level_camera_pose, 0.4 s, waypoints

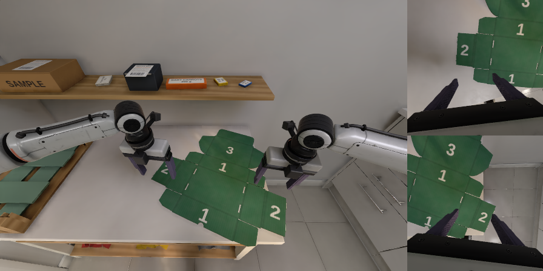R 240 474 259, 0 100 8, 98 2 -18, 99. L -164 469 293, 3 100 5, 99 -3 -16, 104. Base. Head 0 44. Camera 1376, 0 69 72, 100 0 0
R560619315500600508598502482099 L459617323503600505599497484104 B500500500 E500500

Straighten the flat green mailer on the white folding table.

R561626331501599516594504467085 L475624349508599511595495470089
